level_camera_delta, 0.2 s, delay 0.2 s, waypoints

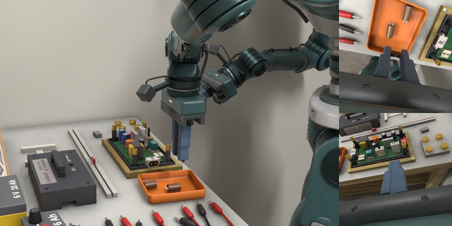R 48 352 1181, -82 46 -33, -38 -1 92, 0. L 32 370 920, 0 100 1, -37 -1 93, 17. Base. Camera 451, 1 30 95, 100 -3 0

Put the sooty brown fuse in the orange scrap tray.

R500500501499499501501 L505530505500500500492 B499500500
